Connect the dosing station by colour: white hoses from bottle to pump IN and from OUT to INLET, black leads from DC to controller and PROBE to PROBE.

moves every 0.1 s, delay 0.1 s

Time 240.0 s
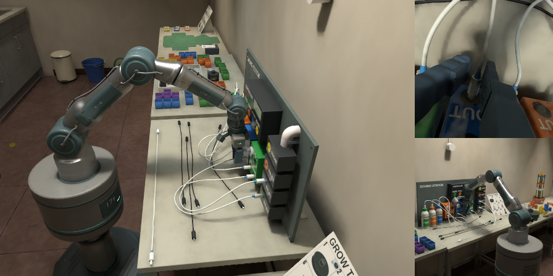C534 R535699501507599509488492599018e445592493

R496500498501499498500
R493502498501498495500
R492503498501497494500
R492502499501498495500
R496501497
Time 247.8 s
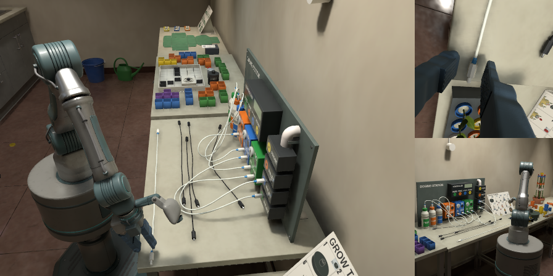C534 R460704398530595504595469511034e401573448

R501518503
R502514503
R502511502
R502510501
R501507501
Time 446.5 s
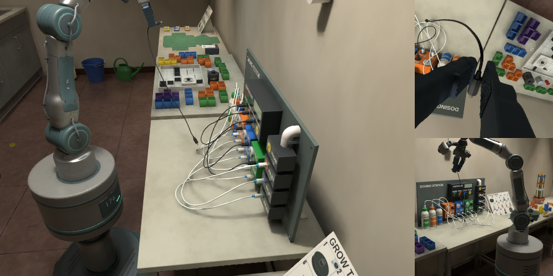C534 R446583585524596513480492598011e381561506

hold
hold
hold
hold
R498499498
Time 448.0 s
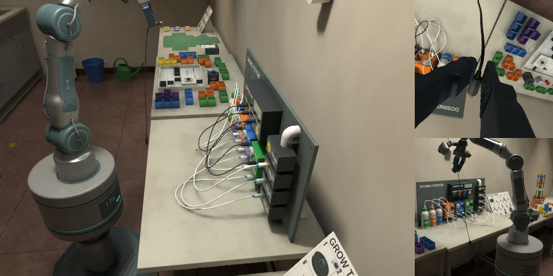C534 R446584585524596513480492598011e381561506

hold
hold
hold
hold
hold
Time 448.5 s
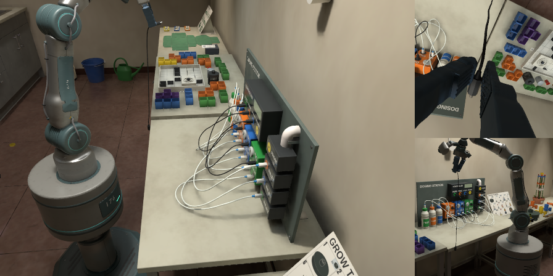C534 R446584585524596513480492598011e381561506

hold
hold
hold
hold
hold
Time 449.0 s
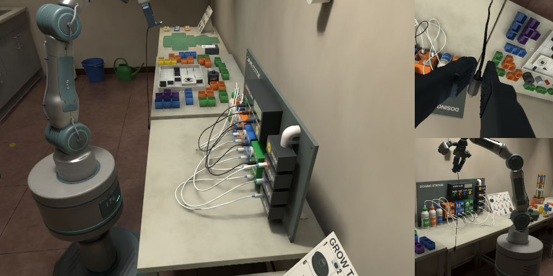C534 R446584585524596513480492598011e381561506

hold
hold
hold
hold
hold
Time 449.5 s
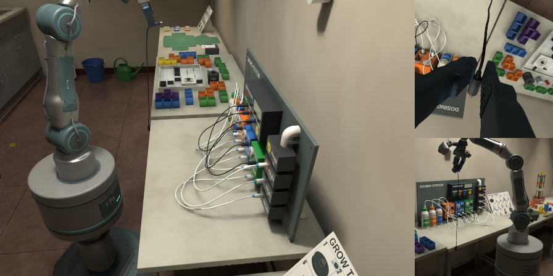C534 R446584585524596513480492598011e381561506

hold
hold
hold
hold
hold
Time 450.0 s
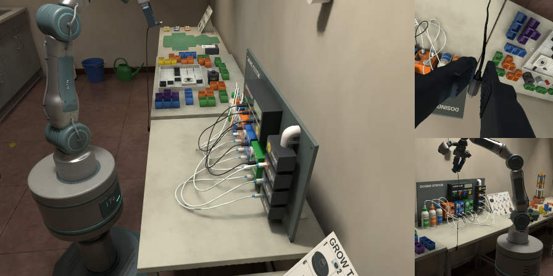C534 R446584585524596513480492598011e381561506

R503489497
R508479495
R516474494
R524476492
R533487490
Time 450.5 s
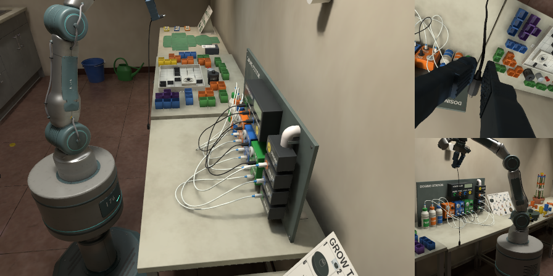C534 R451575583524596513480491598011e385562510

R538499487
R539508483
R536515480501500500500
R530523476503500501500
R526528472505500502500
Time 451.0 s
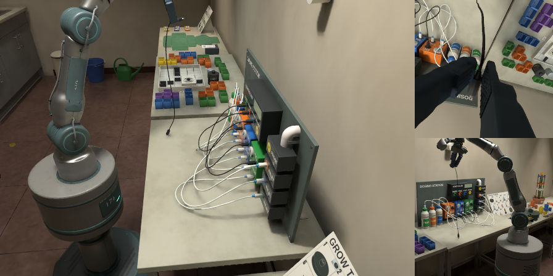C534 R472579574522596514480490598011e395565513

R522532469506500502500
R519535467506500502500
R517534466505500503500
R517532465505501503500
R519531464505501503500
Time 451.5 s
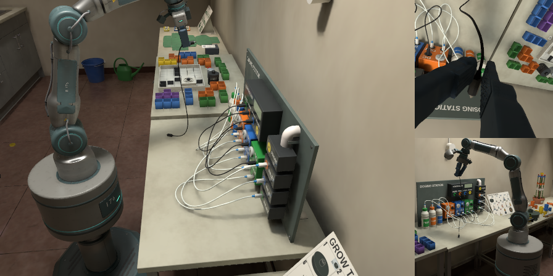C534 R483598556517595525481478596011e390562500

R519529463505500503500
R520527462505500503500
R521526461505500503500
R522524460505500503500
R522523459505500503500
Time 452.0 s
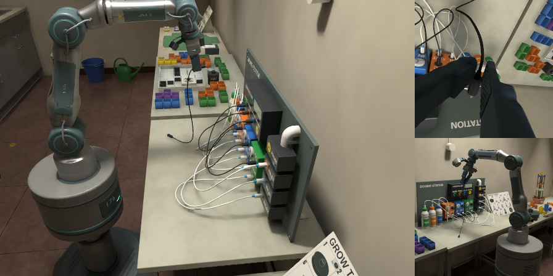C534 R495614535511593536482466592011e393562495

R523521458505500503500
R523519458505501503500
R524518458505501503500
R524517458505500503500
R524517458505500503500
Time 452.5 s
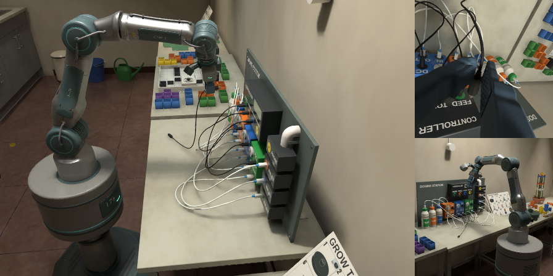C534 R509626510505588547485454588011e410567487

R523518457505500503500
R523518457505500503500
R524517459505500503500
R524518461505500503500
R524519464505500503500
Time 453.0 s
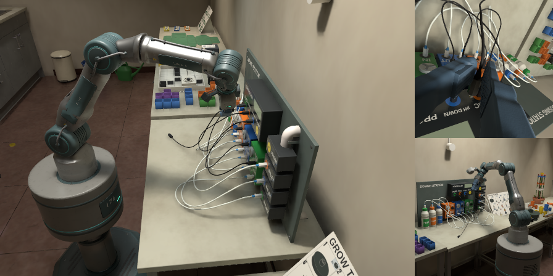C534 R520636489500583555488445583011e425576477

R523520472503500502500
R522519481501500501500
R518516491
R513513497
R506506501
